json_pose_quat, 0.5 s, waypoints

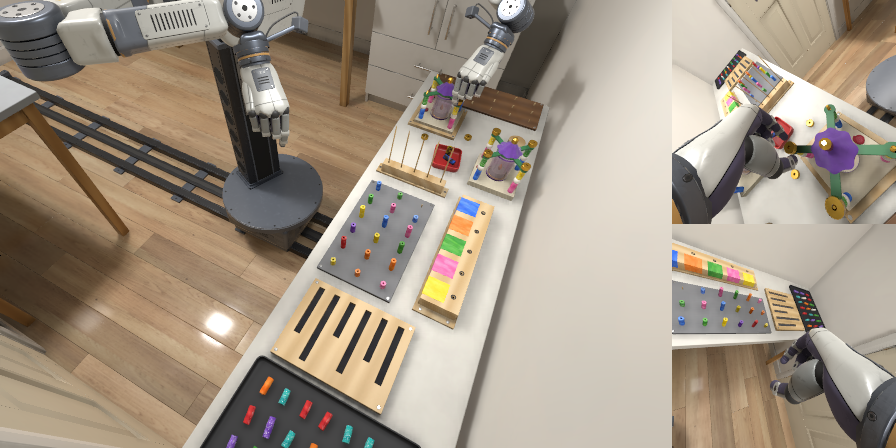R 485 -193 1009, 0 1 -100, 97 -26 0, 17, tips 15 24 125, 15 69 126, 6 43 74, -10 40 66, -22 39 60. L 553 341 922, -1 1 -100, -15 99 1, 16, tips 16 -26 125, 15 -68 126, 7 -45 70, -10 -41 63, -22 -40 57. Base. Camera 1014 -471 1517, -44 38 -81, 61 79 4
{"right": {"position": [0.485, -0.193, 1.009], "rotation": [0.002, -0.793, -0.609, -0.002], "gripper": 0.017, "thumb": [0.015, 0.024, 0.125], "index": [0.015, 0.069, 0.126], "middle": [0.006, 0.043, 0.074], "ring": [-0.010, 0.040, 0.066], "little": [-0.022, 0.039, 0.060]}, "left": {"position": [0.553, 0.341, 0.922], "rotation": [0.002, 0.073, -0.997, -0.003], "gripper": 0.016, "thumb": [0.016, -0.026, 0.125], "index": [0.015, -0.068, 0.126], "middle": [0.007, -0.045, 0.070], "ring": [-0.010, -0.041, 0.063], "little": [-0.022, -0.040, 0.057]}, "base": [0.000, 0.000, 0.000]}

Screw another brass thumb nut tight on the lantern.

{"right": {"position": [0.485, -0.193, 1.010], "rotation": [0.002, -0.791, -0.611, -0.002], "gripper": 0.018, "ring": [-0.010, 0.040, 0.065], "little": [-0.021, 0.039, 0.059]}, "left": {"position": [0.553, 0.340, 0.922], "rotation": [0.001, 0.464, -0.886, 0.000], "gripper": 0.015, "thumb": [0.016, -0.027, 0.124], "middle": [0.007, -0.045, 0.073], "ring": [-0.010, -0.041, 0.066], "little": [-0.021, -0.039, 0.060]}, "base": [-0.001, 0.000, 0.000]}
